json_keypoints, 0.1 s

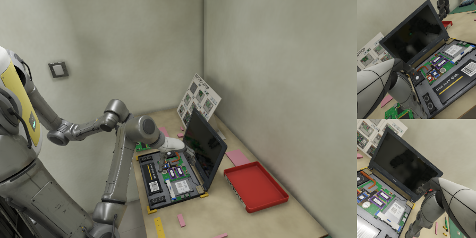R 524 -174 1022, -1 0 -100, 99 -16 -1, 104, tips 9 -10 133, 25 112 135, 7 113 135, -11 113 131. L 501 77 962, -1 0 -100, -95 30 1, 104, tips 9 10 133, 25 -112 135, 6 -113 135, -11 -113 131. Base. Camera 248 -741 1602, 40 76 -52, 86 -50 -6
{"right": {"points": [524.4, -174.4, 1142.3, 462.7, -164.3, 1022.7, 584.8, -183.7, 1021.9], "thumb": [8.8, -10.0, 133.1], "index": [24.9, 112.3, 134.9], "middle": [6.5, 112.7, 135.3], "ring": [-11.4, 113.1, 131.3]}, "left": {"points": [501.8, 77.0, 1081.6, 442.2, 95.9, 962.0, 560.1, 58.7, 961.2], "thumb": [8.8, 10.0, 133.1], "index": [24.9, -112.4, 134.9], "middle": [6.5, -112.6, 135.3], "ring": [-11.3, -113.3, 131.3]}, "base": [0.0, 0.0, 0.000]}

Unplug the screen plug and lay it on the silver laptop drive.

{"right": {"index": [24.9, 112.2, 134.9], "middle": [6.5, 112.7, 135.4], "ring": [-11.4, 113.1, 131.4]}, "left": {"points": [501.7, 77.0, 1081.6, 444.2, 95.2, 962.0, 557.8, 59.4, 961.3], "index": [21.9, -112.5, 134.8], "middle": [5.5, -91.6, 132.3], "ring": [-12.3, -99.3, 132.3]}, "base": [0.1, 0.1, 0.000]}
